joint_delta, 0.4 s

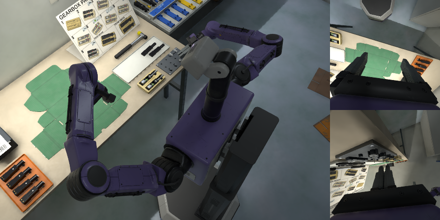R joints 115 106 46 100 -10 -71 -77, 423 -403 58, 40 81 -44, -90 45 0, 6. L joints 152 44 54 107 96 111 -166, 427 189 309, 0 0 -100, 0 100 0, 94. Torso joints 687. Base. Camera -108 499 1260, 29 -41 -86, -82 -57 0

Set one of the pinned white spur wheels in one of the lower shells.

R504490475489511511472502 B500500500
